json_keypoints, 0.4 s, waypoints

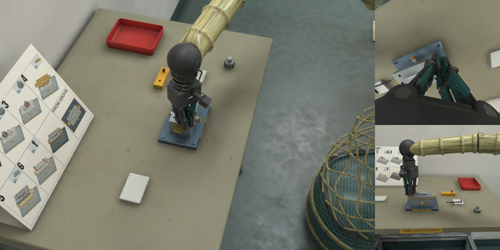R 863 140 99, 0 0 -100, 86 51 0, 8. Camera 930 1039 1132, -5 -65 -76, -100 8 0
{"arm": {"points": [863.2, 140.4, 218.7, 851.2, 132.8, 98.7, 875.3, 147.0, 98.6]}}

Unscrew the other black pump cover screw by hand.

{"arm": {"points": [874.8, 142.0, 218.7, 853.5, 144.5, 98.7, 896.3, 140.5, 98.7]}}
